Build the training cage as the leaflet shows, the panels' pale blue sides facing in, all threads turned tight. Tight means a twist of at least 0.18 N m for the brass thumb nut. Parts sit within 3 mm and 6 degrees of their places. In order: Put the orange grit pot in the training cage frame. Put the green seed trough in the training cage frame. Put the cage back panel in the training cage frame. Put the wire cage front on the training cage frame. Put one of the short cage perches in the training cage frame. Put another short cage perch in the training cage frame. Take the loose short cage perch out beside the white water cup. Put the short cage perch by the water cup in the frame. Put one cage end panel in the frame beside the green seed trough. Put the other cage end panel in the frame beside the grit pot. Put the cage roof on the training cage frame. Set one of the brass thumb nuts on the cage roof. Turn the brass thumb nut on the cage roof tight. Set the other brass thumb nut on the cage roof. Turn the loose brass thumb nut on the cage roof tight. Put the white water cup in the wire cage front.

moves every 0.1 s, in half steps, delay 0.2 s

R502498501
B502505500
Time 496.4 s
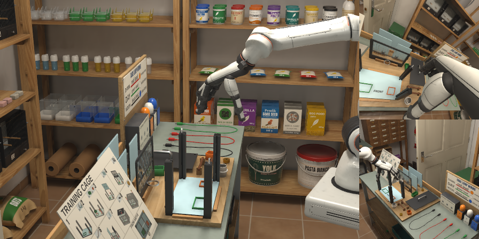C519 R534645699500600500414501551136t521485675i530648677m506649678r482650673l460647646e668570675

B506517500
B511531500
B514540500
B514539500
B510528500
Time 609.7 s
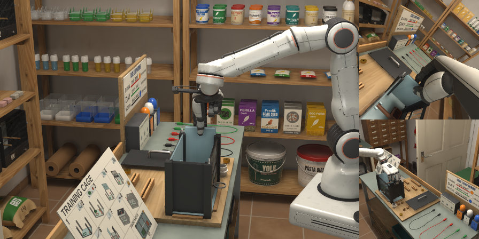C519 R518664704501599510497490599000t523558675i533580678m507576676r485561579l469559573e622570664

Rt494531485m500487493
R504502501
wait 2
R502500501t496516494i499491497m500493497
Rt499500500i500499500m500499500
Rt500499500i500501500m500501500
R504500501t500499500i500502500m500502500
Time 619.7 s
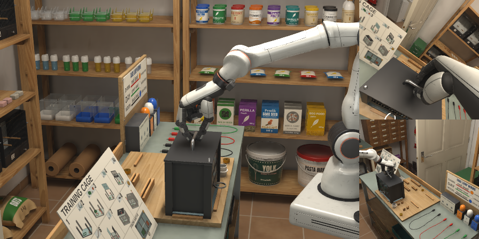C519 R512656673499600499402499518005t521555675i533581677m509581676r486560580l469560572e647569663

Rt500499500i500501500m500501500
Rt500499499i500502499m500502499
Rt500498500i500503500m500503500
Rt500491500i500507500m500507500r500499502l501497503
Rt500491501m500506501r500497509l500498504
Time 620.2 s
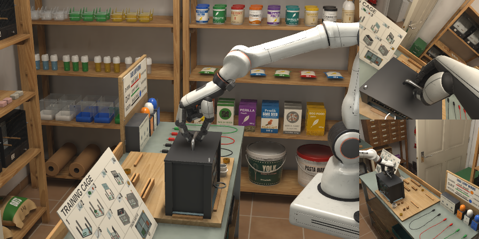C519 R512656673499600499402499518011t521552675i533584677m509584676r486560580l469560572e647569663

Rm500504501l501497508
R499486502i500502500r500499504l500499505
R499462502r500500503
R486448514502496501500t500496501i500504501m500503501r500500503l501500502
R460454536500488500500l501500502
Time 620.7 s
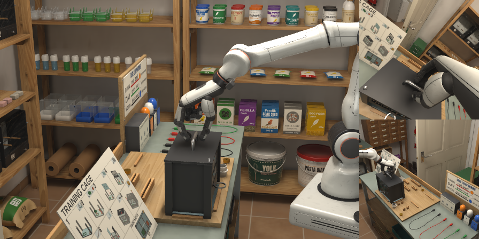C519 R512654673499600499402499518027t521543676i533591678m509590677r486557588l469556580e647569663

R435476554499484497500m500503500r500500503l501500502
R423502564500482500500r500500503l500500502
R419520567500482500500
R423530564500482500500l500499502
R423534564501482503500l501499501
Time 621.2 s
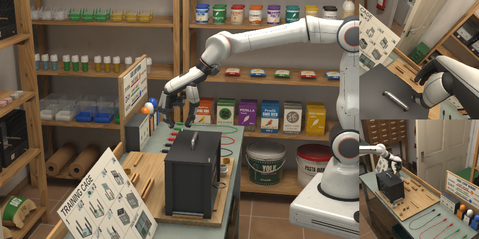C519 R497648684500600499400500505034t521539677i533594678m509594678r486557593l469556583e633569665

R425536563500482504500
R425538563501482503500
R426538561501484503500
R426542561501484503500
R431546559499484502500
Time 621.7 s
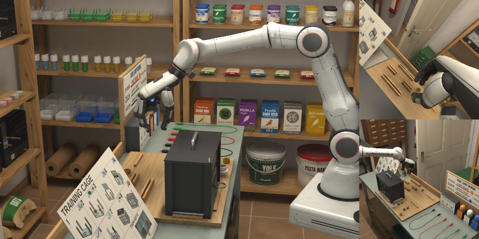C519 R475657701501600499401501487034t521539677i533594679m509594678r486557594l470555584e606575675

R435556556499484502500
R439564551500486504500
R445574545500488504500
R455582538501490503500
R465590529501492503500
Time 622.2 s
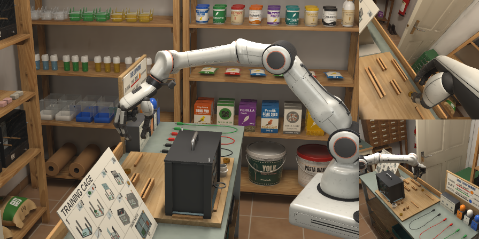C519 R456673717501600499404501472034t521539677i533594679m509594678r486557594l470555584e582592689

R474596522501494503500
R483596517501496503500
R491582507
R497558503
R503524499
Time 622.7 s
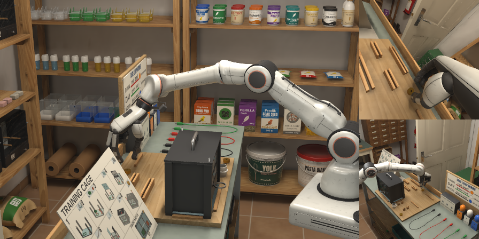C519 R448698723501600499406501465034t521539677i533594679m509594678r486557594l470555584e569611697

R504504500
hold
hold
R503508499
R503518499t501504499i500496499m500498500
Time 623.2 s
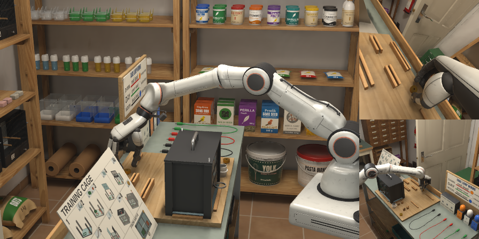C519 R448703723500600499406500466034t521539677i533594679m509594678r486557594l470555584e568613697

R503524499t501506499i500493499m500495500
R503518499t500505500
R503508499i500496500m500495500
Rt500497500i500497500m500495500
R504498501i500501500m500495500
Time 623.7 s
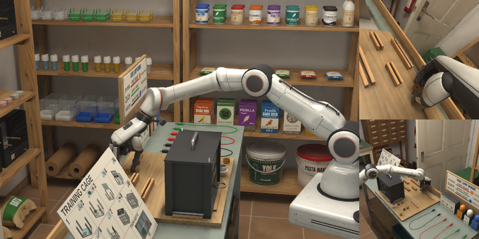C519 R448708723500600499406500466024t521544676i533588678m509589678r486557594l470555584e567614698

Rm500495500
Rm500495500
Rm500495500
Ri500501500m500495500
R503488499t501511498i500496499m500496498r500500498l500500499
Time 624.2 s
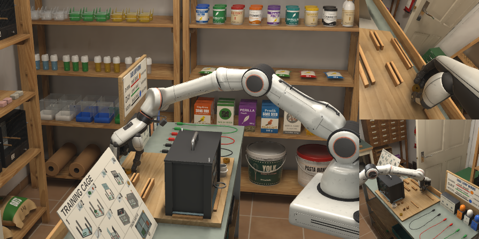C519 R448708723500600499406500466023t521540676i533588678m509582678r486557594l470555584e567614698

R503474497500498500500t502520495i499492498m500494496r500500496l501500496
R510448491500494500500r500500496
R518430481500490500500t501514496i499493498m499493497r500500496l501501496
R533422466500482500500t500510497i499493498m499494498r500500496l501501496
R545422451498474499500t498486505i501505502m500504503r500500505l500500505
